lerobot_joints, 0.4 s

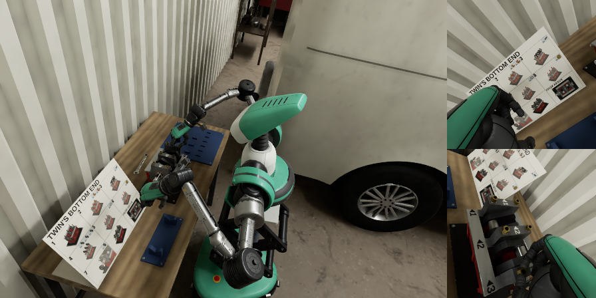R joints 129 62 -117 126 88 -48 24, 450 -119 176, -1 0 -100, 74 67 0, 0, tips 17 35 106, 18 57 108, 6 44 65, -9 41 58, -21 40 53. L joints 106 101 -68 134 90 -82 33, 380 340 281, -1 1 -100, -100 1 1, 22, tips 15 -21 124, 15 -72 125, 6 -43 74, -10 -40 66, -21 -39 60. Torso joints 229. Base. Camera 96 935 1112, 9 -77 -63, -96 -23 14
{"right_j1.pos": 129.5, "right_j2.pos": 62.3, "right_j3.pos": -117.2, "right_j4.pos": 126.1, "right_j5.pos": 88.2, "right_j6.pos": -48.0, "right_j7.pos": 23.8, "right_grip.pos": 0, "right_thumb_x.pos": 17.2, "right_thumb_y.pos": 35.4, "right_thumb_z.pos": 105.8, "right_index_x.pos": 18.5, "right_index_y.pos": 56.9, "right_index_z.pos": 107.7, "right_middle_x.pos": 6.3, "right_middle_y.pos": 43.9, "right_middle_z.pos": 64.8, "right_ring_x.pos": -9.4, "right_ring_y.pos": 41.3, "right_ring_z.pos": 57.6, "right_little_x.pos": -21.2, "right_little_y.pos": 40.2, "right_little_z.pos": 52.6, "left_j1.pos": 105.8, "left_j2.pos": 100.9, "left_j3.pos": -67.6, "left_j4.pos": 134.1, "left_j5.pos": 89.6, "left_j6.pos": -81.9, "left_j7.pos": 33.5, "left_grip.pos": 23, "left_thumb_x.pos": 15.4, "left_thumb_y.pos": -20.7, "left_thumb_z.pos": 123.8, "left_index_x.pos": 15.3, "left_index_y.pos": -72.5, "left_index_z.pos": 125.2, "left_middle_x.pos": 6.2, "left_middle_y.pos": -43.4, "left_middle_z.pos": 74.1, "left_ring_x.pos": -10.0, "left_ring_y.pos": -39.8, "left_ring_z.pos": 66.0, "left_little_x.pos": -21.3, "left_little_y.pos": -38.8, "left_little_z.pos": 59.8, "t1.pos": 229.2, "forward.pos": 0.0, "left.pos": 0.0, "turn_left.pos": 0.0}

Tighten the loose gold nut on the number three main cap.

{"right_j1.pos": 129.1, "right_j2.pos": 51.6, "right_j3.pos": -114.1, "right_j4.pos": 131.7, "right_j5.pos": 67.1, "right_j6.pos": -73.4, "right_j7.pos": 86.7, "right_grip.pos": 0, "right_thumb_x.pos": 19.5, "right_thumb_y.pos": 51.0, "right_thumb_z.pos": 97.2, "right_index_x.pos": 21.5, "right_index_y.pos": 42.1, "right_index_z.pos": 98.7, "right_middle_x.pos": 6.3, "right_middle_y.pos": 44.4, "right_middle_z.pos": 63.1, "right_ring_x.pos": -10.0, "right_ring_y.pos": 41.9, "right_ring_z.pos": 56.5, "right_little_x.pos": -21.1, "right_little_y.pos": 40.7, "right_little_z.pos": 51.4, "left_j1.pos": 105.9, "left_j2.pos": 100.9, "left_j3.pos": -67.6, "left_j4.pos": 134.1, "left_j5.pos": 89.6, "left_j6.pos": -81.9, "left_j7.pos": 33.4, "left_grip.pos": 23, "left_thumb_x.pos": 15.5, "left_thumb_y.pos": -20.7, "left_thumb_z.pos": 123.8, "left_index_x.pos": 15.2, "left_index_y.pos": -72.9, "left_index_z.pos": 125.1, "left_middle_x.pos": 6.0, "left_middle_y.pos": -43.6, "left_middle_z.pos": 73.4, "left_ring_x.pos": -10.0, "left_ring_y.pos": -39.7, "left_ring_z.pos": 66.0, "left_little_x.pos": -21.0, "left_little_y.pos": -38.8, "left_little_z.pos": 59.9, "t1.pos": 229.5, "forward.pos": 0.0, "left.pos": 0.0, "turn_left.pos": 0.0}
